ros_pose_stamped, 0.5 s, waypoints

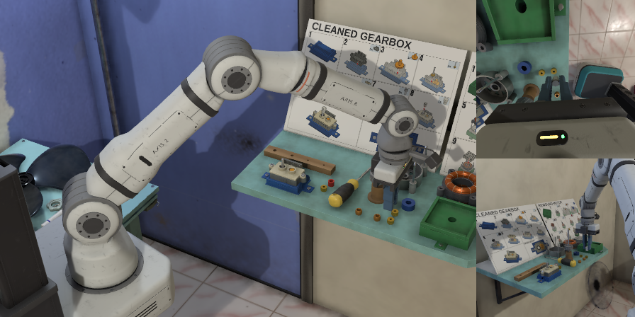R 574 -371 63, 0 0 -100, -98 -21 0, 14. Camera -559 -1036 1108, 58 58 -58, 68 -73 -5
pose: {position: {x: 0.5742, y: -0.3713, z: 0.0634}, orientation: {x: -0.779, y: 0.627, z: 0.000, w: 0.001}}
gripper: {position: 0.0144}

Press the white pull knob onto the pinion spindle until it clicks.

pose: {position: {x: 0.5127, y: -0.2328, z: 0.1106}, orientation: {x: -0.779, y: 0.627, z: 0.003, w: 0.001}}
gripper: {position: 0.0000}
